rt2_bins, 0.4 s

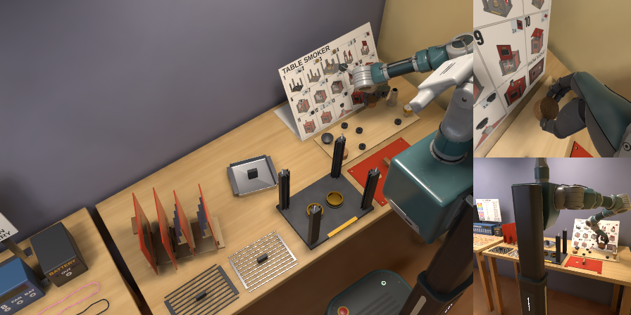R 557 -308 95, 0 1 -100, 18 -98 -1, 38, tips 15 21 124, 24 74 125, 6 73 125, -9 40 59, -21 40 54. Base. Camera -282 690 1477, 53 -26 -81, -54 -84 -9

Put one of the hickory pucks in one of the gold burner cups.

0 124 133 200 129 127 172 191 128 122 130 129 130 130 128 130 129 127 129 127 128 129 126 128 128 128
